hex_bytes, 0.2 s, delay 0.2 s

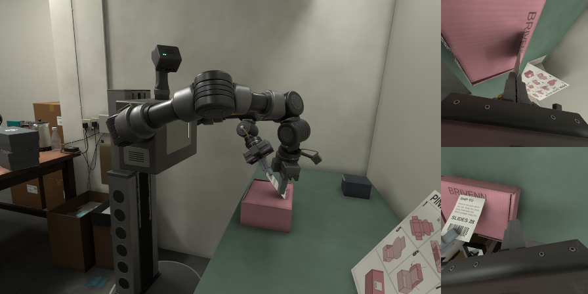R 211 330 806, -4 97 23, 7 23 -97, 0. L 195 322 954, 36 68 -63, 75 -62 -23, 0. Base. Camera 493, 1 23 97, 100 -3 0

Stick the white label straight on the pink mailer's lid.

8796578BD800800800FFF82F71A85B800800800FF4800800800
